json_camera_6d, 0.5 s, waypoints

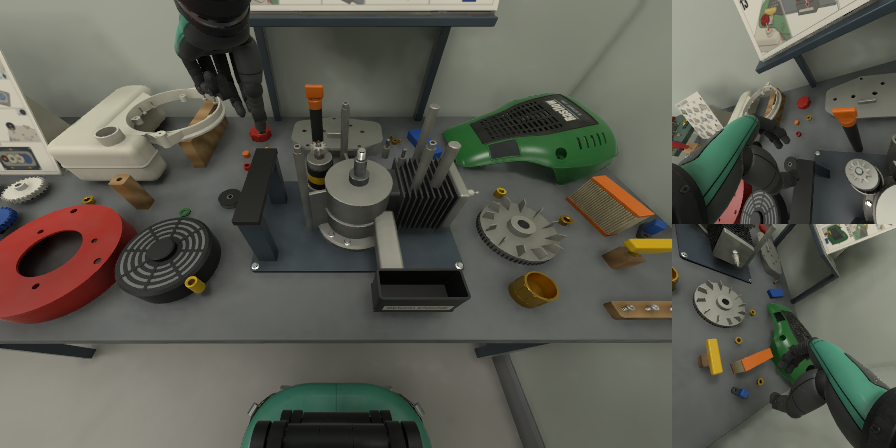R 569 -78 281, 20 44 88, -65 -61 45, 37, tips 15 21 124, 23 73 126, 6 73 125, -10 40 66, -21 39 60. L -123 -161 329, 0 57 82, 56 68 -48, 41, tips 15 -19 124, 24 -75 125, 6 -75 125, -10 -40 66, -22 -39 59. Base. Head 0 35. Camera 364, 0 -59 -81
{"right": {"position": [0.569, -0.078, 0.281], "rotation": [-0.732, 0.661, -0.164, -0.651, -0.610, 0.452], "gripper": 0.037, "thumb": [0.015, 0.021, 0.124], "index": [0.023, 0.073, 0.126], "middle": [0.006, 0.073, 0.125], "ring": [-0.010, 0.040, 0.066], "little": [-0.021, 0.039, 0.060]}, "left": {"position": [-0.123, -0.161, 0.329], "rotation": [0.831, -0.458, 0.317, 0.557, 0.679, -0.478], "gripper": 0.041, "thumb": [0.015, -0.019, 0.124], "index": [0.024, -0.075, 0.125], "middle": [0.006, -0.075, 0.125], "ring": [-0.010, -0.040, 0.066], "little": [-0.022, -0.039, 0.059]}, "base": [0.000, 0.000, 0.000], "head": [0.001, 0.620]}

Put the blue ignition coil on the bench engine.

{"right": {"position": [0.595, -0.022, 0.384], "rotation": [-0.737, 0.657, -0.157, -0.645, -0.615, 0.454], "gripper": 0.037, "thumb": [0.015, 0.021, 0.125], "index": [0.023, 0.073, 0.126], "middle": [0.006, 0.073, 0.125], "ring": [-0.010, 0.040, 0.066], "little": [-0.021, 0.039, 0.059]}, "left": {"position": [-0.123, -0.162, 0.328], "rotation": [0.830, -0.458, 0.317, 0.557, 0.679, -0.478], "gripper": 0.041, "thumb": [0.015, -0.019, 0.125], "index": [0.024, -0.075, 0.125], "middle": [0.006, -0.075, 0.125], "ring": [-0.010, -0.040, 0.066], "little": [-0.021, -0.039, 0.059]}, "base": [0.000, 0.000, 0.000], "head": [0.002, 0.619]}
